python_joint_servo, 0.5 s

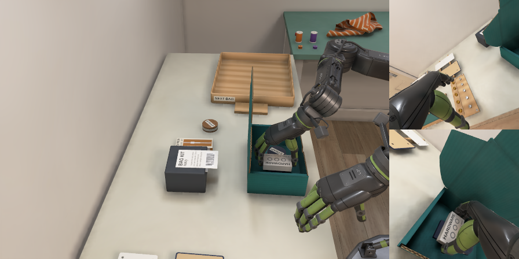R joints 98 22 -92 94 61 -82 80, 556 -44 51, 0 0 -100, 100 -9 0, 75, tips 16 -1 125, 21 90 126, 4 89 126, -13 89 121, -28 87 109. L joints 96 56 -64 104 73 -94 43, 510 272 180, 0 0 -100, -100 0 0, 96, tips 15 12 123, 21 -106 124, 4 -106 125, -13 -107 122, -28 -104 102. Torso joints 224. Base. Camera 738 767 748, 5 -81 -58, -100 -3 -4
right.servo_j([1.713, 0.392, -1.611, 1.645, 1.069, -1.436, 1.389])
right.gripper.move(0.075)
right.move_thumb(0.016, -0.001, 0.125)
right.move_index(0.021, 0.090, 0.126)
right.move_middle(0.004, 0.089, 0.126)
right.move_ring(-0.013, 0.089, 0.121)
right.move_little(-0.028, 0.087, 0.109)
left.servo_j([1.673, 0.980, -1.111, 1.813, 1.282, -1.633, 0.755])
left.gripper.move(0.096)
left.move_thumb(0.015, 0.012, 0.123)
left.move_index(0.021, -0.106, 0.124)
left.move_middle(0.004, -0.106, 0.125)
left.move_ring(-0.013, -0.107, 0.122)
left.move_little(-0.028, -0.104, 0.102)
torso.move(0.224)
base.move(0.000, 0.000, 0.000)

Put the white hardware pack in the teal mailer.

right.servo_j([1.681, 0.394, -1.625, 1.654, 1.034, -1.420, 1.409])
right.gripper.move(0.080)
right.move_thumb(0.016, -0.004, 0.125)
right.move_index(0.021, 0.093, 0.126)
right.move_middle(0.004, 0.093, 0.126)
right.move_ring(-0.013, 0.093, 0.121)
right.move_little(-0.028, 0.090, 0.109)
